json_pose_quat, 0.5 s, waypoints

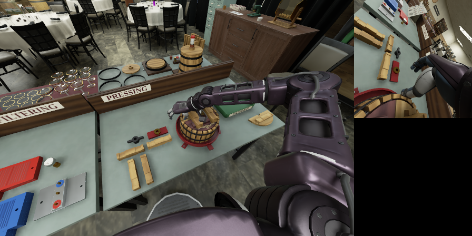R 486 -119 974, 21 4 -98, 32 94 10, 56, tips 13 5 104, 20 73 105, 6 74 105, -8 34 55, -18 33 50. Base. Head -14 52. Camera 124 -21 1445, 60 -15 -78, -25 -97 0
{"arm": {"position": [0.486, -0.119, 0.974], "rotation": [0.099, 0.169, 0.980, 0.036], "gripper": 0.056, "thumb": [0.013, 0.005, 0.104], "index": [0.020, 0.073, 0.105], "middle": [0.006, 0.074, 0.105], "ring": [-0.008, 0.034, 0.055], "little": [-0.018, 0.033, 0.050]}, "base": [0.000, 0.000, 0.000], "head": [-0.251, 0.901]}

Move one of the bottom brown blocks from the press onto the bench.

{"arm": {"position": [0.483, -0.184, 1.002], "rotation": [0.164, -0.044, 0.985, 0.018], "middle": [0.005, 0.074, 0.105], "ring": [-0.008, 0.034, 0.056]}}
